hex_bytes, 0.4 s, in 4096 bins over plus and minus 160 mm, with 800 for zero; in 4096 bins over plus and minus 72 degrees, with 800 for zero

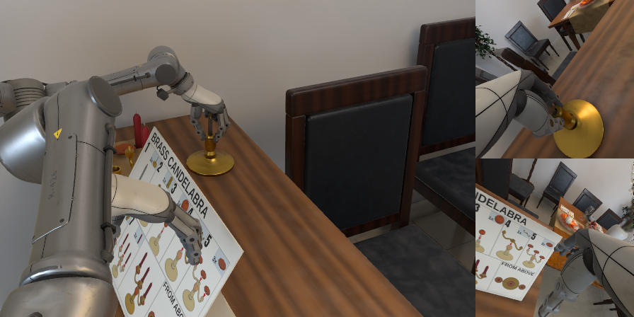R -116 517 573, 1 100 0, 97 -1 25, 104, tips 9 -10 133, 25 112 135, 7 113 135, -11 113 131. L -58 717 1259, 4 100 4, -100 4 2, 17, tips 16 -34 134, 26 -66 135, 7 -67 135, -11 -47 60. Base. Camera 806, 1 53 85, 100 -2 0

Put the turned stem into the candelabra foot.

8008008008008008000008008008008008008008008008008008008007FC803854800800800FB37FA8458168087E17FF8047DC811800800800800800800
